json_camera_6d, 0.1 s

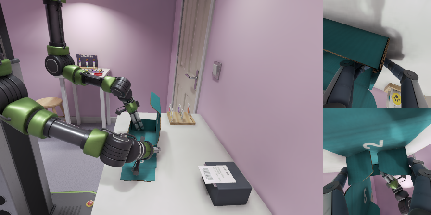R -84 167 725, -11 16 98, -99 -13 -9, 126, tips 0 -74 145, 12 74 145, -12 77 144. L -112 101 917, 38 91 17, -11 -14 98, 17, tips 0 19 146, 12 -13 147, -12 -17 146. Base. Camera 1304, 7 -92 -39
{"right": {"position": [-0.084, 0.167, 0.725], "rotation": [-0.114, 0.978, -0.174, -0.987, -0.131, -0.090], "gripper": 0.126, "thumb": [0.000, -0.074, 0.145], "index": [0.012, 0.074, 0.145], "middle": [-0.012, 0.077, 0.144]}, "left": {"position": [-0.112, 0.101, 0.917], "rotation": [-0.920, 0.389, -0.051, -0.114, -0.139, 0.984], "gripper": 0.017, "thumb": [0.000, 0.019, 0.146], "index": [0.012, -0.013, 0.147], "middle": [-0.012, -0.017, 0.146]}, "base": [0.000, 0.000, 0.000]}

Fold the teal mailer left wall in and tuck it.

{"right": {"position": [-0.085, 0.175, 0.730], "rotation": [-0.109, 0.978, -0.177, -0.987, -0.128, -0.097], "gripper": 0.117, "thumb": [0.000, -0.053, 0.150], "index": [0.012, 0.053, 0.152], "middle": [-0.012, 0.056, 0.150]}, "left": {"position": [-0.111, 0.102, 0.918], "rotation": [-0.920, 0.389, -0.051, -0.113, -0.138, 0.984], "gripper": 0.000, "thumb": [0.000, -0.009, 0.131], "index": [0.012, 0.006, 0.137], "middle": [-0.012, 0.003, 0.138]}, "base": [0.000, 0.000, 0.000]}
